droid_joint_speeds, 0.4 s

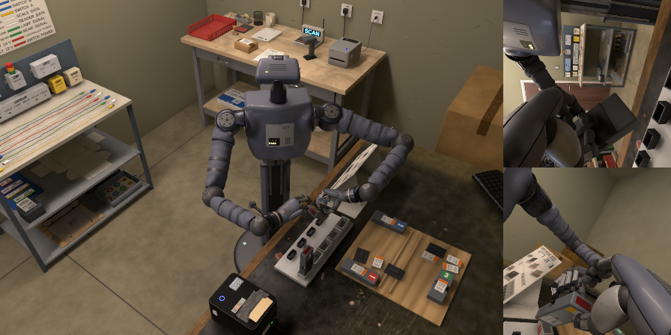R joints 51 16 -46 78 129 -82 -65, 444 55 1122, -46 61 -64, -22 63 75, 46, tips 15 16 124, 23 77 125, 6 77 125, -10 40 66, -22 39 59. L joints 59 66 -74 111 139 -63 -138, 395 139 1047, 28 -68 -67, 84 52 -17, 3, tips 19 -33 107, 18 -57 109, 6 -45 63, -10 -43 56, -22 -42 51. Torso joints 790. Base. Camera 1597 -163 2362, -75 2 -66, 6 100 -4

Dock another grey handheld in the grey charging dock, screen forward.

[0.00, 0.00, 0.00, 0.00, 0.00, 0.00, 0.00, 0.53, 0.000, 0.000, 0.000, 0.000, 0.000, 0.000, 0.000, 0.000, 0.000, 0.000, 0.000, 0.000, 0.000, 0.000, 0.000, 0.01, -0.09, 0.01, -0.02, -0.04, -0.08, -0.09, 1.00, 0.000, 0.000, 0.000, 0.000, 0.000, 0.000, 0.000, 0.000, 0.000, 0.000, 0.000, 0.000, 0.000, 0.000, 0.000, 0.000, 0.000, 0.000, 0.000]
